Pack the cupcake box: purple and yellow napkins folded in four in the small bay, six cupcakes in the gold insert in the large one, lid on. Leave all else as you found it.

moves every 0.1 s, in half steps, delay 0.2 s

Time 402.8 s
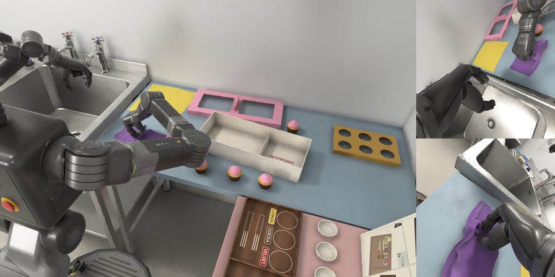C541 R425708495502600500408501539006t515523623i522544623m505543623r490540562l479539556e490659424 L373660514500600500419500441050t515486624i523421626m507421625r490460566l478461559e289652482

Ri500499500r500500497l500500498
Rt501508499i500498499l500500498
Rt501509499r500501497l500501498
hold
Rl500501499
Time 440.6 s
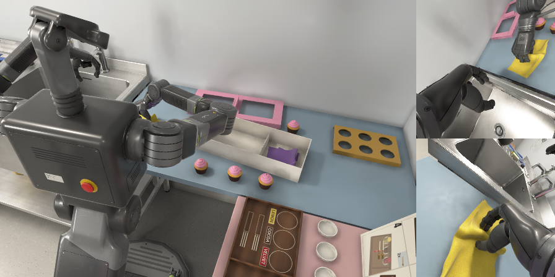C541 R428708514500600501408500539028t515509624i523554624m506551625r490540566l479539559e513657460 L376660533500600500419500442050t515485625i524421626m507420625r491460566l479461560e306648475

Ri501498501
Ri501498501
Ri501498500
R508522494t500509500i500502500
Rt501514499i500501500m500498499r500500499
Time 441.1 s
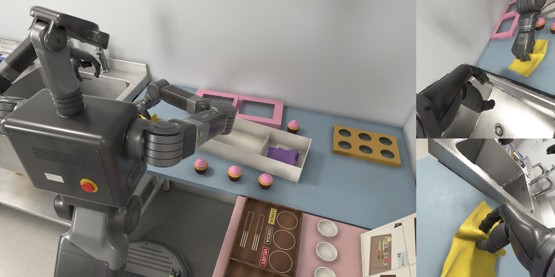C541 R428708514500600501408500539022t515509624i523547624m506545625r490540566l479539559e513657460 L376660533500600500419500442050t515485625i524421626m507420625r491460566l479461560e306648475

Rt501519499i499499500m500497499r500500497l500500497
R505520497m500497499
Rt502515499i499497500r500500497l501500497
R504520498t502512499i500497499r500500497l501501498
Ri500497499l501501498
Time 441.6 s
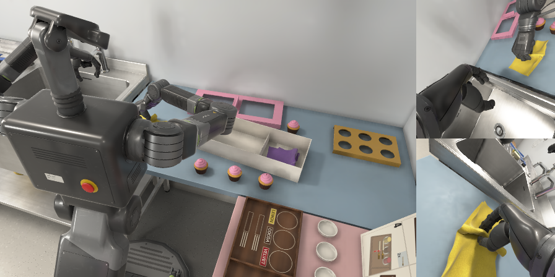C541 R429708514501600500408501539007t514521624i522545624m506542623r490540563l479540556e513657460 L377660533500600500419500442050t515485625i524421626m507420625r491460566l479461560e306648475

Rt501509499i500498499r500500497l500500498
Rt501509499r500500497l500500498
Rl500500498
Rr500501497l500501498
Rl500501498
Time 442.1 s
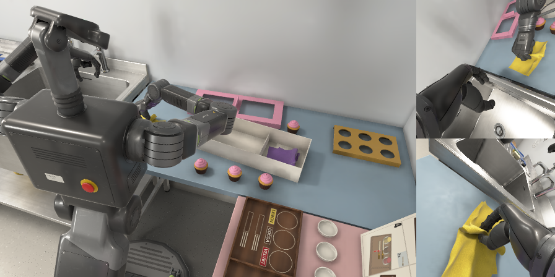C541 R429708514501600500408501539001t515526623i522543623m506542623r491540559l479540553e513657460 L377660533500600500419500442050t515485625i524421626m507420625r491460566l479461560e306648475

hold
R503512497r499501499l500501499
R503486497
R503458497r499501499
R502428499t501507499r500502499
R503414497
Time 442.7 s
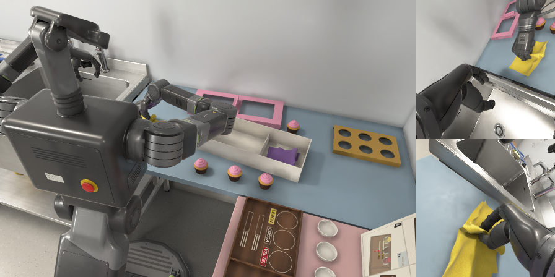C541 R429707514501600499408501539000t515528623i523543623m506543624r490542556l478542551e513656460 L376660534500600500419500442050t515485625i524421626m507420625r491460566l479461560e306648475

R503412497
R501410497
R501408497e502448514
R501406497
R501404497
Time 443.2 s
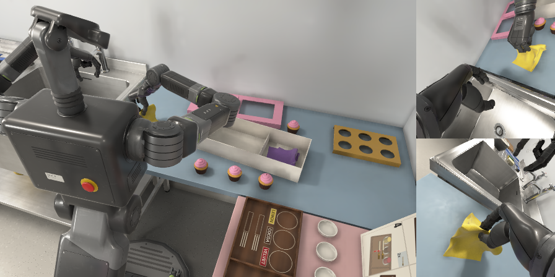C541 R429687514500600500408500539000t515529624i523544623m507544624r490543556l478542551e515646462 L377660533500600500419500442050t515485625i524421626m507420625r491460566l479461560e306648475

R501406497
R501420497
R501440497
R501466497
hold
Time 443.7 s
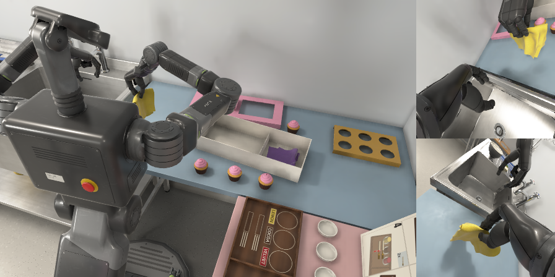C541 R429666514500600500408500539000t515529624i523544623m507544624r490543556l478542551e514635465 L377660534500600500419500442050t515485625i524421626m507420625r491460566l479461560e306648475

hold
hold
hold
hold
hold
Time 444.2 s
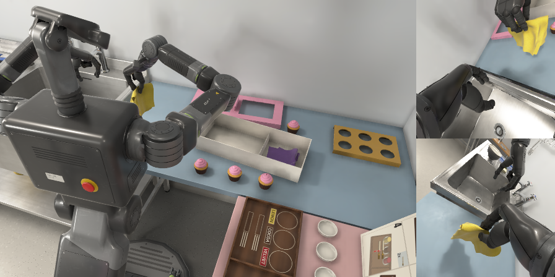C541 R429663514500600500408500539000t515529624i523544623m507544624r490543556l478542551e514635465 L377660534500600500419500442050t515485625i524421626m507420625r491460566l479461560e306648475

hold
R504498498
hold
hold
hold
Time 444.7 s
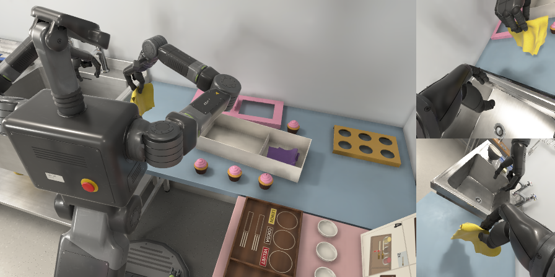C541 R429664514500600500408500539000t515529624i523544623m507544624r490543556l478542551e514635465 L377660534500600500419500442050t515485625i524421626m507420625r491460566l479461560e306648475

hold
hold
hold
hold
hold
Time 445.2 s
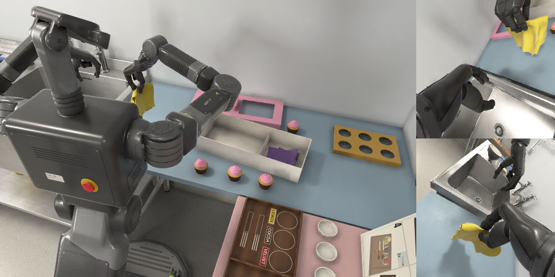C541 R429664514500600500408500539000t515529624i523544623m507544624r490543556l478542551e514635465 L377660534500600500419500442050t515485625i524421626m507420625r491460566l479461560e306648475

hold
hold
hold
hold
R527484487
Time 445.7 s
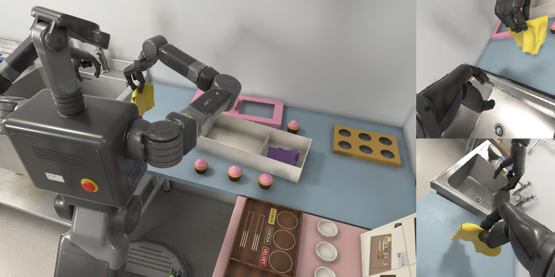C541 R429664514500600500408500539000t515529624i523544623m507544624r490543556l478542551e514635465 L377660534500600500419500442050t515485625i524421626m507420625r491460566l479461560e306648475

R556468479500502500500
R583454470
R593454468e564480453
R599464466
R603476466
R609490463
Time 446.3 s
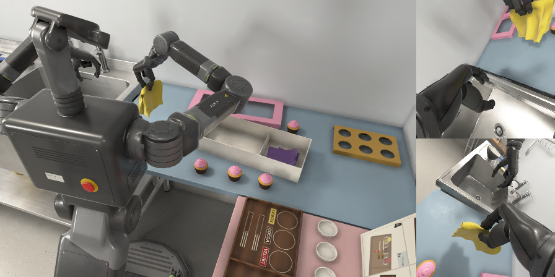C541 R445656509500600500408500540000t515529624i523544623m507544624r490543556l478542551e528632455 L377660533500600500419500442050t515485625i524421626m507420625r491460566l479461560e306647475

R610494462500502500500
R612498461
R611498460e555502419
R612498461e550498417
R612498461
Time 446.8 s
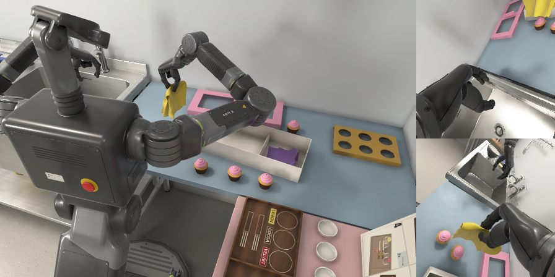C541 R470654501500600501409500541000t515529624i523544623m507544624r490543556l478542551e543634437 L377660534500600500419500442050t515485625i524421626m507420625r491460566l479461560e306648475

R610498462
R610500462497502499500
R609498463
R609498463
R610498462500500500500
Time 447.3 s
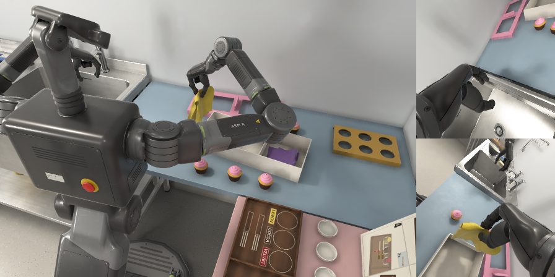C541 R497654492500600500409500542000t515529624i523544623m507544624r490543556l478542551e551634418 L377660534500600500419500442050t515485625i524421626m507420625r491460566l479461560e306648475

R610500462
R609498463500502500500e511490442
R607498464e508486450
R607498464
R603500466
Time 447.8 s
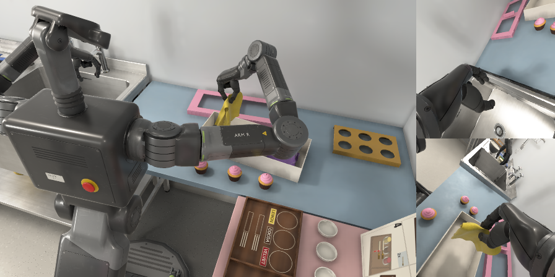C541 R523654483499600500409499542000t515529624i523544623m507544624r490543556l478542551e554632403 L377660533500600500419500442050t515485625i524421626m507420625r491460566l479461560e306648475

R585498470
R566498476
R535498486
R514498496
R500498500
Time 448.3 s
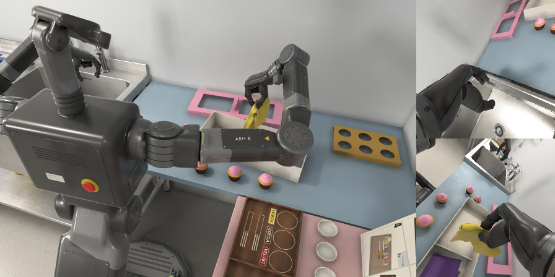C541 R544654476499600500410499543000t515529624i523544623m507544624r490543556l478542551e555631398 L377660533500600500419500442050t515485625i524421626m507420625r491460566l479461560e306648475

hold
hold
hold
hold
R496496500
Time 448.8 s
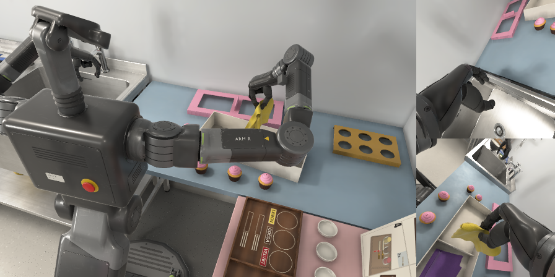C541 R545654476500600500409500543000t515529624i523544623m507544624r490543556l478542551e555631398 L377660533500600500419500442050t515485625i524421626m507420625r491460566l479461560e306648475

hold
hold
R498498501
hold
hold
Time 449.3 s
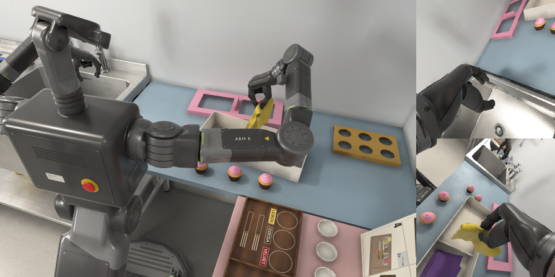C541 R544654476500600500409500543000t515529624i523544623m507544624r490543556l478542551e555631399 L377660533500600500419500442050t515485625i524421626m507420625r491460566l479461560e306648475

hold
hold
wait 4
R490524502
R483552506
R490574502
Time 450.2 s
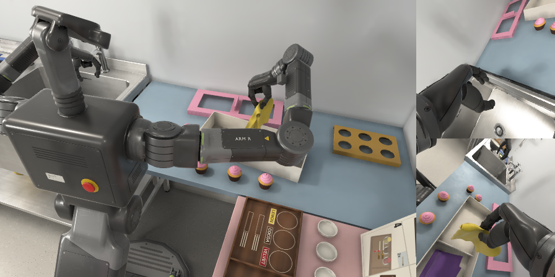C541 R544655476500600500410500543000t515529624i523544623m507544624r490543556l478542551e555631399 L377660533500600500419500442050t515485625i524421626m507420625r491460566l479461560e306648475

R507574497
R529566487
R541558479
R550546475
R551538472
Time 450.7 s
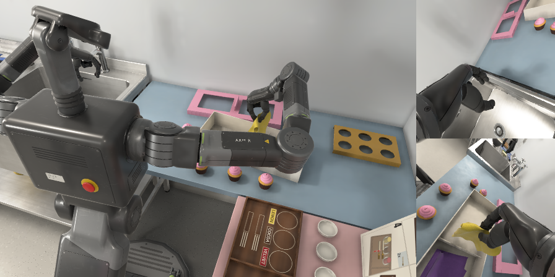C541 R547672475500600500410500543000t515529624i523544623m507544624r490543556l478542551e555634394 L377660533500600500419500442050t515485625i524421626m507420625r491460566l479461560e306648475

R554530473
R552530474
R550532475
R546534476
R545536477
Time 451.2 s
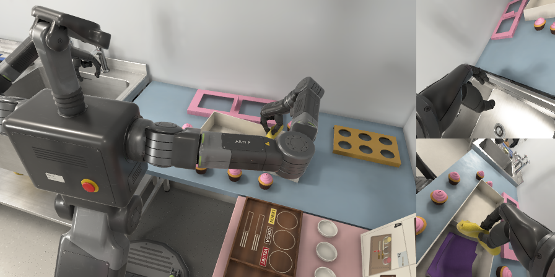C541 R560681469499600500410499543000t515529624i523544623m507544624r490543556l478542551e555634392 L377660533500600500419500442050t515485625i524421626m507420625r491460566l479461560e306648475

R541538479
R541538479
R540538482
R540540482
R537544481e499506512
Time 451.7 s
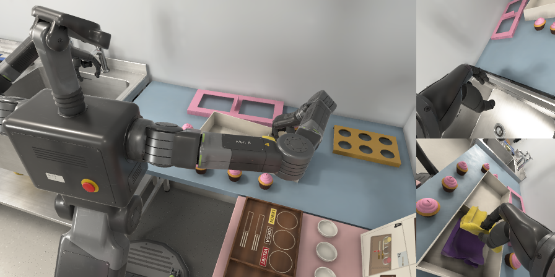C541 R570690464499600500409499543000t515529624i523544623m507544624r490543556l478542551e555636393 L377660533500600500419500442050t515485625i524421626m507420625r491460566l479461560e306648475

R534544482
R532542483
R526538486
R523532487
R513518494
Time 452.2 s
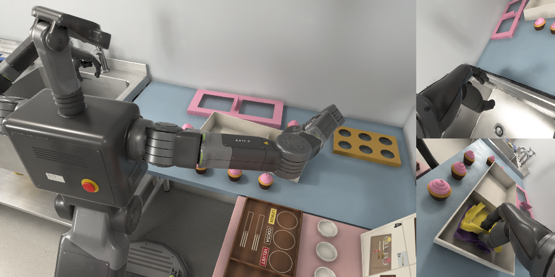C541 R579701460499600500410499543000t515529624i523544623m507544624r490543556l478542551e554639396 L377660533500600500419500442050t515485625i524421626m507420625r491460566l479461560e306648475

hold
hold
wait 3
Rt500504499i501504501m500504500r500499502l500499501
Rt500501500i503516503m500514501r500497506l501499503
Rt500498501i501518502m500518501r500497509l501497506
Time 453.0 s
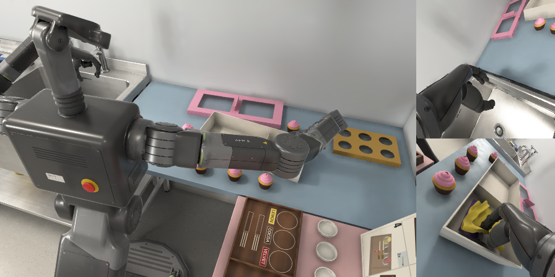C541 R581703459500600500409500543000t515529624i523544623m507544624r490543556l478542551e554640398 L377660533500600500419500442050t515485625i524421626m507420625r491460566l479461560e306648475

Ri500517501m500517501l501498507
Ri499510500m500511501
Rm500506500r500500502
Rl500500501
Rl500500501
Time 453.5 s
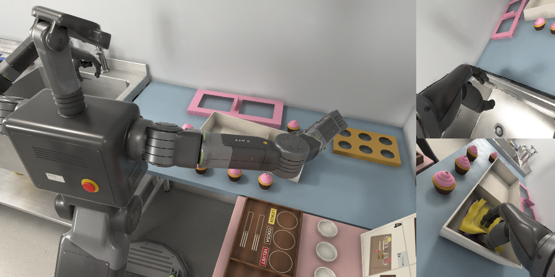C541 R581703459500600500410500543023t515527624i524565626m507565626r490540565l479539559e554640398 L377660533500600500419500442050t515485625i524421626m507420625r491460566l479461560e306648475

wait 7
R498494501
R498472501
R496446500
R494420501
R490412502500502500500
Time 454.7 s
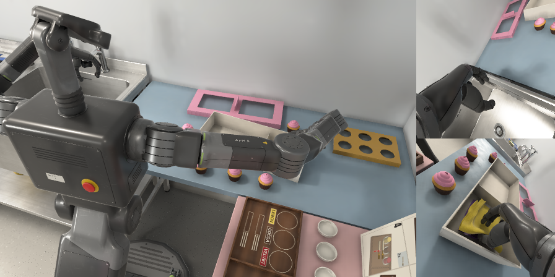C541 R581701459500600500410500543024t515527625i524566626m507567625r490540566l479539560e554639397 L377660533500600500419500442050t515485625i524421626m507420625r491460566l479461560e306648475

R495410503500510500500
R504418500500518500500
R519442498500528500500
R529468496500534500500
R536490492500540500500
